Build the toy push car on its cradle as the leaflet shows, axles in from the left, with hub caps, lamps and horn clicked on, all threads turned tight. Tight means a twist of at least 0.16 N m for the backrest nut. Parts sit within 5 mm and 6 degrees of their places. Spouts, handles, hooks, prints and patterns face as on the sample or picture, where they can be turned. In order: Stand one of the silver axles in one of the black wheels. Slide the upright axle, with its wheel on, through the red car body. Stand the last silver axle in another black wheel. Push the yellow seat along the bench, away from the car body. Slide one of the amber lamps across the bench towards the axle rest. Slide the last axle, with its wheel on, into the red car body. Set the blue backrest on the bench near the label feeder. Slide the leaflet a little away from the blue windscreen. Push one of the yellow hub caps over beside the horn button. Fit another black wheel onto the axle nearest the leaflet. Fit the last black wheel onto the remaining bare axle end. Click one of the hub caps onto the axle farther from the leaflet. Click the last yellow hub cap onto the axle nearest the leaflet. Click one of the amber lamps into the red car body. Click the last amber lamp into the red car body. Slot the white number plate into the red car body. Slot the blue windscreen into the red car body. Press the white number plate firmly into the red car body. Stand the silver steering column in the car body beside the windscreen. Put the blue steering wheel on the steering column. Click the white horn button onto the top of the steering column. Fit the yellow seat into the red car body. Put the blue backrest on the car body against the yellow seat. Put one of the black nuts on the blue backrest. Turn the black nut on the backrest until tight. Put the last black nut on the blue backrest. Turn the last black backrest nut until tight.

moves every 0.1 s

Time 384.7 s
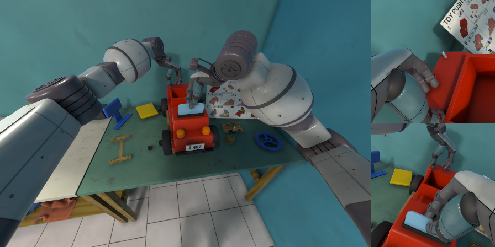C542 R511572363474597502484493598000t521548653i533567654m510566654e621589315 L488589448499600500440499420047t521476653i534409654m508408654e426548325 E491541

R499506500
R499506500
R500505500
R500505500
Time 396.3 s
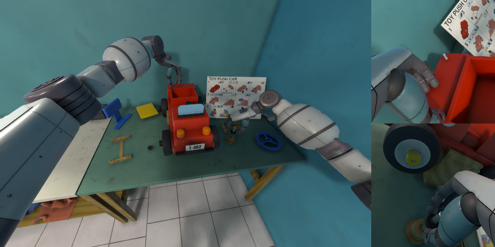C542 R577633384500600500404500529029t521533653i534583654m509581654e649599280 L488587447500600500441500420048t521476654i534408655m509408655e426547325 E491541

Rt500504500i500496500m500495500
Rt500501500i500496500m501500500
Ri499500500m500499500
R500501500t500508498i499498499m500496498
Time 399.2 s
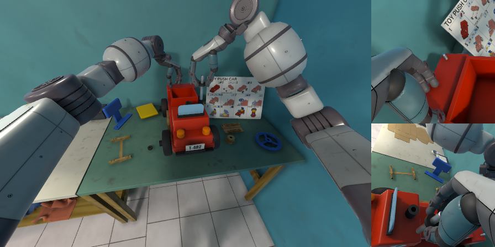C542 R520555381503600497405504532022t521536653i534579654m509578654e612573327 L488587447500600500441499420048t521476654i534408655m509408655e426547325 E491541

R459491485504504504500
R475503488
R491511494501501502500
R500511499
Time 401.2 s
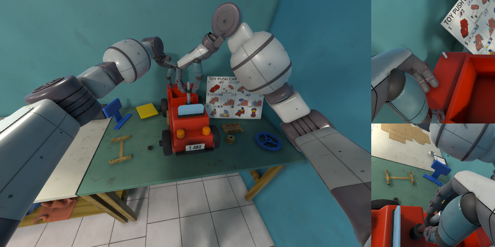C542 R508562377502600499407502536022t521536653i534580655m509578655e608578327 L488588447500600500441500420047t521475653i534408655m509408655e426548325 E491541

R500505500
R500505500
R500505500
R500506500
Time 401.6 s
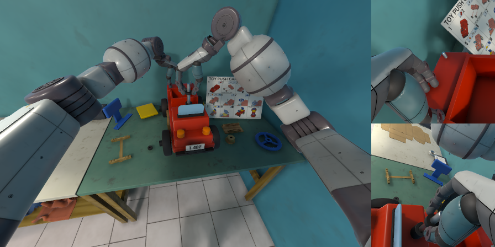C542 R508564377502600499407502536022t521536653i534580655m509578655e609579326 L488588447500600500441499420047t521476653i534408655m509408655e426548325 E491541

R500505500 Lt501501500
R500504500
R500504500
R500504499
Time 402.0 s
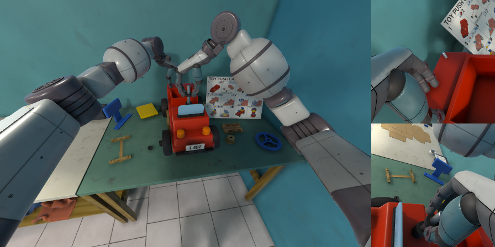C542 R508566377502600499407502536022t521536653i534580655m509578655e609581326 L488588447500600500441499420047t521476653i534408655m509408655e426548325 E491541

R500504499
R500504500
hold
hold
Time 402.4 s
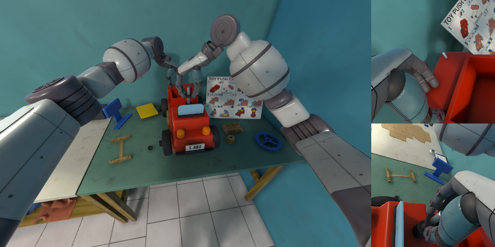C542 R508567377502600499407502536022t521536653i534580655m509578654e609581325 L487588447500600500441500420047t521475653i534408655m509408655e426548325 E491541

R500500500t502513497i499493498m500493497 Lt501502500
hold
hold
hold
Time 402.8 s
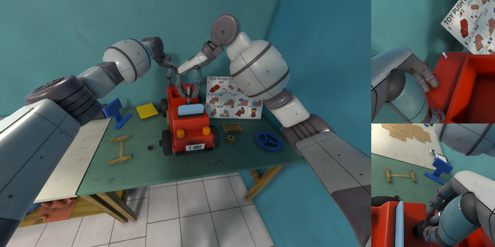C542 R508567377502600499407502536022t522536653i534579654m509578654e609581325 L488588447500600500441499420047t521476653i534408655m509408655e426548325 E491541

Lt501502500
hold
Rt500507498i500497499m500497499 L500494500
Rt500501500i500499500m500499500 L500484500
Rt500499500i500501500m500501500 L496475492t501501500
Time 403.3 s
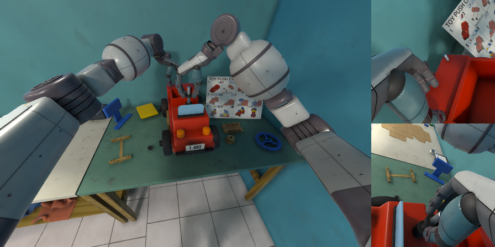C542 R508567377502600499407502536024t522535653i534580655m509578655e609581325 L488584447500600500441500420049t522477653i534408655m509408655e426547325 E491541

L487474478t500499500
Rt500499500i500501500m500501500 L477477466
Ri500502500m500502500 L473477462t499499500e447495481
Rt500495500i500506500m500506500 L474478462e452493480
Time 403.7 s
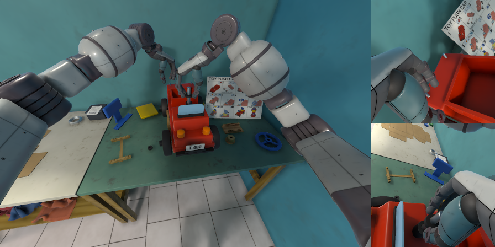C542 R508567377502600499407502536027t521534653i534582655m509580654e610581325 L479574434499600501441500419048t522476653i534408655m509408655e409545319 E491541

Rt500491500i500509500m500511500 L477479465
R501495500t500491500 L482483471
R501486500t500495500 L488489479
R500474501t500499500 L493494488
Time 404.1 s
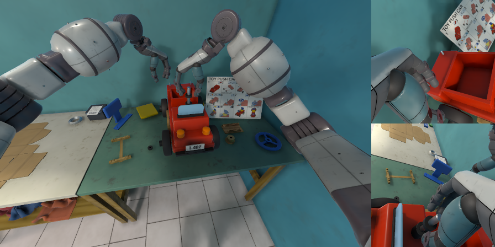C542 R508564377502600499407502536045t521525653i534590655m509590654e609580326 L472568423500600500441500419048t521476653i534408655m509408655e394543313 E491541

R500465501
R500461501
R500461500499500500500 L500500500499500500500
R500467500
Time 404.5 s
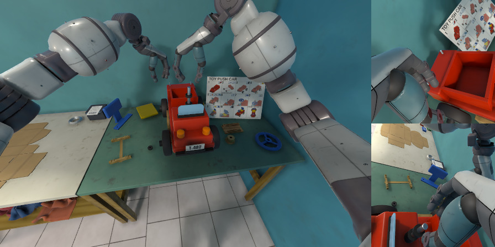C542 R508548377502600498407502535044t521525653i534590655m509591654e605571331 L471567422500600499441499419048t521476653i534408655m509408655e393543312 E491541

R500476500
R500487500
hold
hold
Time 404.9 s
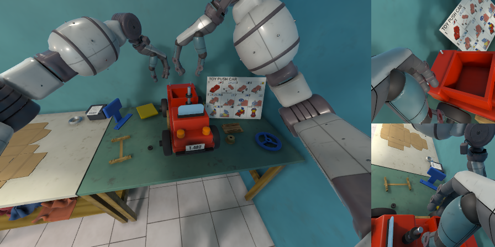C542 R508543377502600498407503535044t521525653i534590655m509591654e603567332 L471567422500600499441499419048t521476653i534408655m509408655e393543312 E491541

R500500500
hold
hold
hold
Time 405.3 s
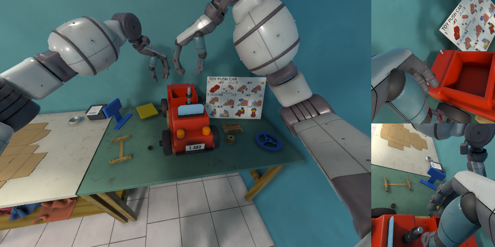C542 R508543377502600498407503535044t521525653i534590655m509591654e603566332 L471567422500600499441499419048t521476653i534408655m509408655e393543312 E491541

B498502500
B494507500
B488515499
B481523499
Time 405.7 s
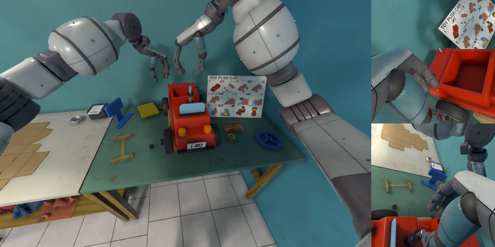C542 R508543377502600498407502535044t521525653i534590655m509591654e603566332 L471568422499600499441499419048t521476653i534408655m509408655e393543312 E491541

B476528499
B473532499
B472533499
B473532499
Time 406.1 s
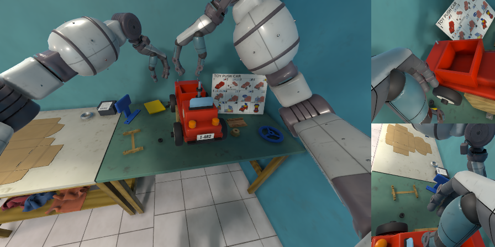C542 R508543377502600499407503535044t521525653i534590655m509591654e605567335 L471567422500600499441499419048t521476653i534408655m509408655e395543314 E491541

R501501502 B476529499
B480524499
B486517499
B492509500
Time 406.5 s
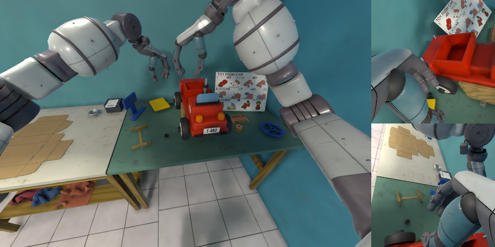C541 R508542377502600499407503536044t521525653i534590655m509591654e604567334 L471567423500600500441500419048t521476653i534408655m509408655e394543313 E491541

hold
hold
hold
hold
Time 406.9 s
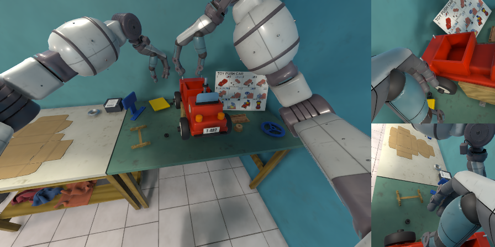C542 R508543377502600498407503536044t521525653i534590655m509591654e603566332 L471568422500600499441499419048t521476653i534408655m509408655e393543311 E491541

hold
hold
hold
hold
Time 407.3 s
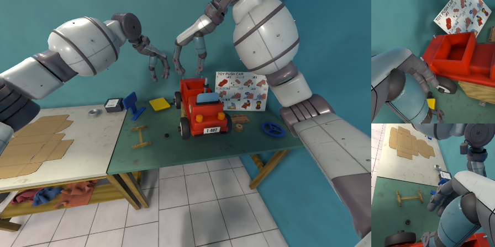C542 R508543377502600499407503535044t521525653i534590655m509591654e603567333 L471567422500600499441499419048t521476653i534408655m509408655e393543312 E491541

hold
hold
hold
Rt500492501i500511500m500504500
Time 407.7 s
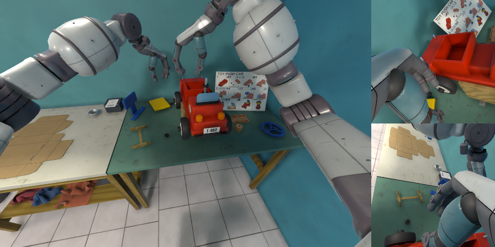C542 R508543377502600498407503535045t521525653i534590655m509591654e603567332 L471567422500600499441499419048t521476653i534408655m509408655e393543312 E491541

Rt498469500i499535495m500523498
Rt499448491i497556485m499546492
Rt500441478i496552481m497554484
Rt501461480i497538480m497545481
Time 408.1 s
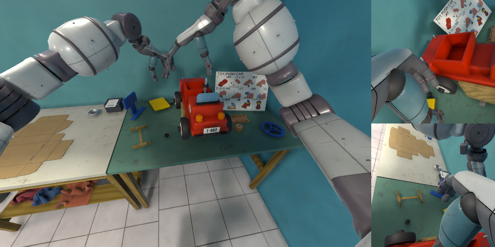C542 R508543377502600498407503536119t521470643i531647640m507640645e603566332 L471567422500600499441499419048t521476653i534408655m509408655e393543312 E491541

Rt497478483
Rt500491491m499514490
hold
Rt502498498
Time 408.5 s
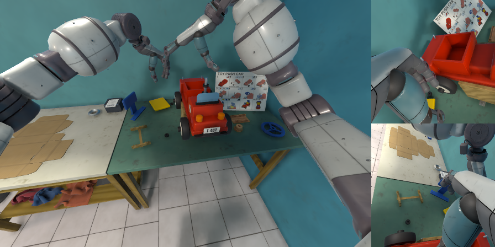C542 R508543377502600498407503535119t521456631i530660631m506660632e603566332 L471567422500600499441499419048t521476653i534408655m509408655e393543312 E491541

R502500500t501505503i500497502m500498502
R512502502501502500500i500494505m500495505
R524504505501504499500
R538506507501506499500t500504505i500496504m500495504
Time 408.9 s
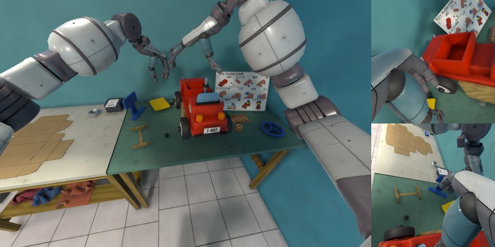C542 R513544378503600499408503538119t521461634i530655635m506656636e607567331 L471567422500600499441499419048t521476653i534408655m509408655e393543312 E491541

R548507508502507499500t500503505i500496504m500495505
R553510509502508499500i500496504
R553513509502509498500t500502502i500499501m500500501
R552515509502509498500t500505503i500496502m500498500
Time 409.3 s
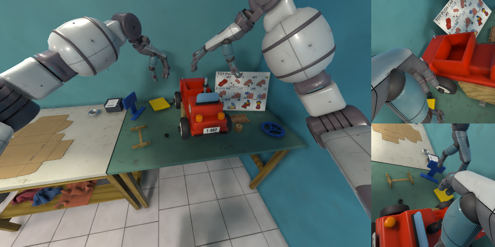C542 R537549382505600502414503550119t521464639i530651639m506652640e622570322 L471567422500600499441499419048t521476653i534408655m509408655e393543312 E491541

R551517508502509499500t500501501i500499501m500499501
R551518507502509499500t500501500i500497502m500498501
R551521506502509499500t500504502i500495503m500497502
R549524506502509499500t500499500i500501500m500501500
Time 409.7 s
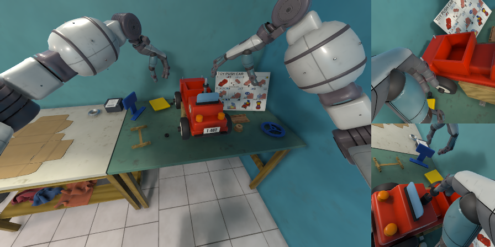C542 R558557385506600504421502561119t521468641i530647641m506649641e637573309 L471567422500600499441499419048t521476653i534408655m509408655e393543312 E491541

R548527505501509500500t500501501i500499500m500499500
R546529504501509500500t500497499i500503499m500501500
R545531504501509501500t500498499i500501499
R544533504501509501500i500502499
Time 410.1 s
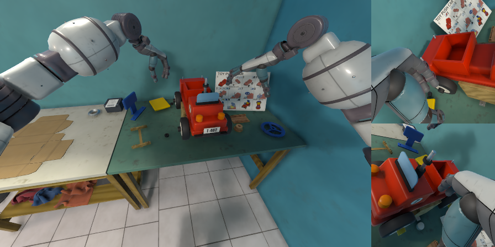C542 R577569387505600505430500571119t521466640i530649640m506650641e650577294 L471567422500600499441499419048t521476653i534408655m509408655e393543312 E491541

R544534504501510500500t500499499e527499462
R543535505501510500500
R543534506501509501500
R542535507500509501500
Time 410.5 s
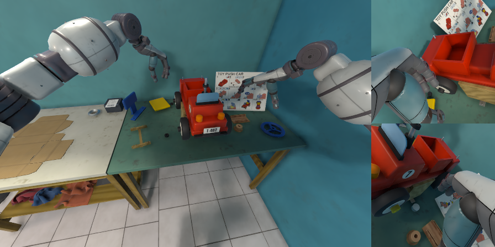C542 R596584389504600505440498580119t521466640i530650640m506650641e660577279 L471568422500600499441499419048t521476653i534408655m509408655e393543312 E491541

R542535508500509501500
R541536508501509500500
R541535509501509500500
R540536510501509500500
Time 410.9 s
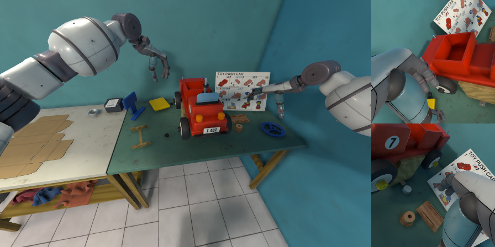C542 R613599393503600505451498587119t521465640i530650640m506650641e665575268 L471568422500600499441499419048t521476653i534408655m509408655e393543312 E491541

R540536512501509500500
R540537512501509500500
R540536512501508501500
R539536512500508501500
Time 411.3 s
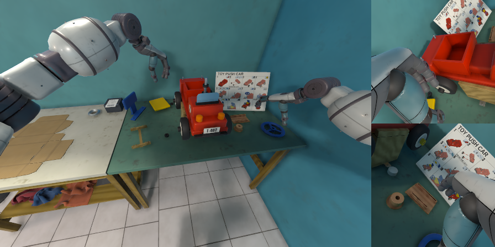C542 R630614398502600505463496593119t521465640i530650640m506650641e667577263 L471568422500600499441499419048t521476653i534408655m509408655e393543312 E491541

R539536512500509501500
R539537512500509500500
R540536512499508500500
R537535512499508501500
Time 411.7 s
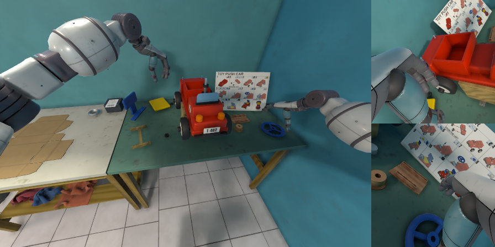C542 R644628403501600503473497596119t521465640i530650640m506650641e665582264 L471567422500600499441499419048t521476653i534408655m509408655e393543312 E491541

R534531511500507501500
R525524508500505500500
R516515506500503500500
R507507503500502500500
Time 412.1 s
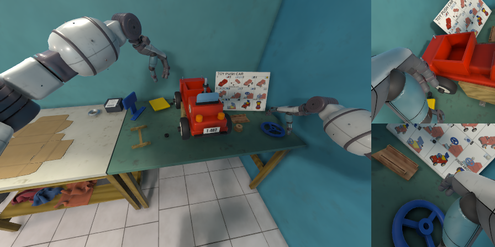C542 R656639407499600502481497598119t521465640i530650640m506650641e662587266 L471567422500600499441499419048t521476653i534408655m509408655e393543312 E491541

R501502501500501499500
hold
hold
R500510503e498502503
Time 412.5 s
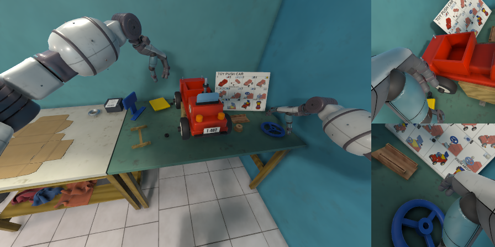C542 R656639407500600503482497598119t521465640i530650640m506650641e662587267 L471568422500600499441499419048t521476653i534408655m509408655e393543312 E491541

R500520505500501501500
R499526505
R499525504
R499522502
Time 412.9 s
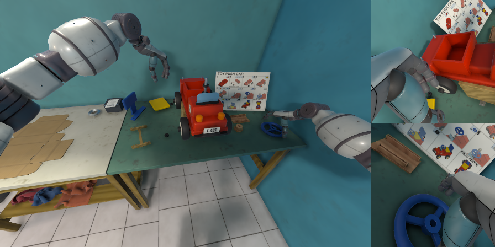C542 R656649409499600502482498598119t521465640i530650640m506650641e659591269 L471568422500600499441499419048t521476653i534408655m509408655e393543312 E491541

R500516500
R500509500
hold
hold
hold
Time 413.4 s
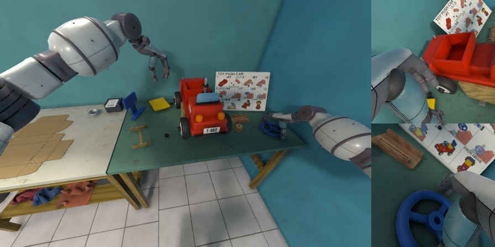C542 R656652409499600503483497598119t521465640i530650640m506650641e658593269 L471567422500600499441499419048t521476653i534408655m509408655e393543312 E491541

Rt500504502i500497503m500496503
Rt500506503i500495504m500495504
Ri500495504m500495504
Ri500494504m500495504
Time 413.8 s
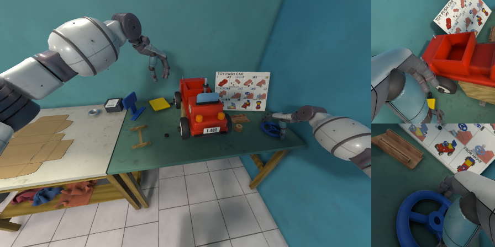C542 R656652409499600503482497598119t521471643i530645644m506646645e658593269 L471567422500600499441499419048t521476653i534408655m509408655e393543312 E491541

Ri500495504m500495504
Rt500501501i500495504m500495504
Rt500502502i500495504m500494504
Rt500503502i500494503m500494503
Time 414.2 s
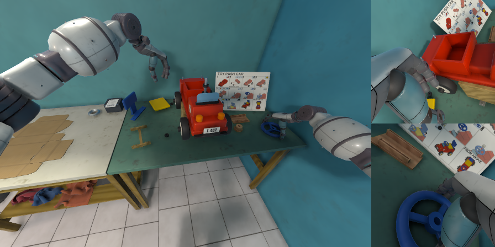C542 R656652409499600503482497598119t521473644i530640648m506640650e658593269 L471567422500600499441499419048t521476653i534408655m509408655e393543312 E491541

Rt500504503i500493504m500494504
Rt500500499i500498501m500494503
Rt500505502i500495502m500497500
Rt500511503i500492502m500496499
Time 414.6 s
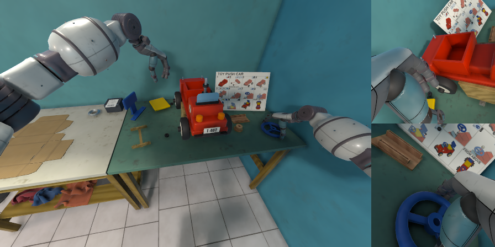C542 R656652409499600503482497598119t521473645i530637650m506638651e658593269 L471567422500600499441499419048t521476653i534408655m509408655e393543312 E491541

Rt500517506i500489504m500494500
Rt500515505i499488504
Rt499513504
R500501500
Ri500487504m500493501
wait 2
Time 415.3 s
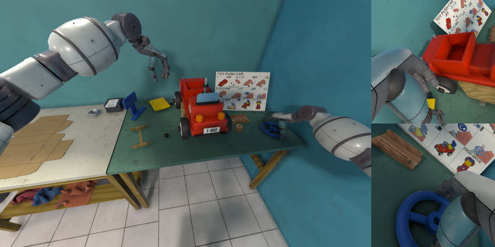C542 R656652409499600503482497598119t522476646i530638649m506638650e658593269 L471567422500600499441499419048t521476653i534408655m509408655e393543312 E491541

R500488500
R499475500
R492462500
R481458498
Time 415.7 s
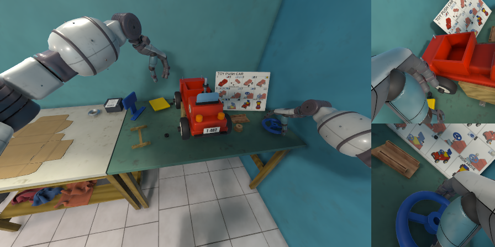C542 R653641408499600503483497598119t522476646i530638649m506638650e660590268 L471567422500600499441499419048t521476653i534408655m509408655e393543312 E491541

R471456497501500500500
R464458496501499500500
R460460496
R459460497500499500500
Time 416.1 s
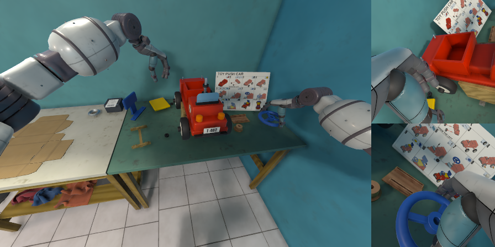C542 R638624407500600504482496598119t522476646i530638649m506638650e662584268 L471567422500600499441499419048t521476653i534408655m509408655e393543312 E491541

R459460497501498500500t498512503i500487504
R460460497e500491508
R460460496501498500500
R460461496m500492502
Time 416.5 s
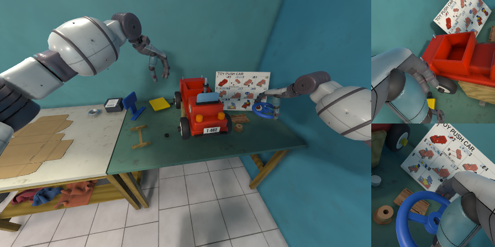C542 R621607405501600506479495598119t521476646i530638649m506639650e662581271 L471567422500600499441499419048t521476653i534408655m509408655e393543312 E491541

R459461497
R459461497500498501500
R458461497
R458462497501498500500
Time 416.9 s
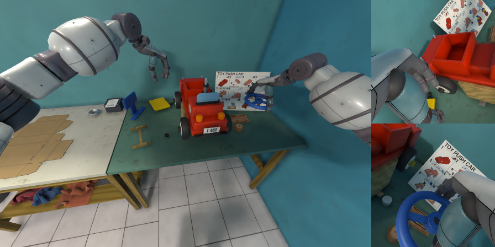C542 R604590404500600506478494597119t521476646i530638649m506639650e658581279 L471567422500600499441499419048t521476653i534408655m509408655e393543312 E491541

R458462498501498500500
R458462498500497500500
R457463498500497501500
R456464498500497501500
